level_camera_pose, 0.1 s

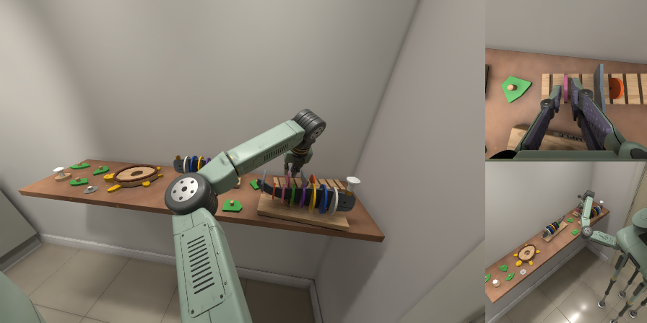R 192 340 563, 3 89 46, 100 0 -6, 16. Base. Head 30 28. Camera 427, 0 46 89, 100 0 0
R548585391503589546600500494016 B500500500 E500500

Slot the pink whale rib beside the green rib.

R548587390
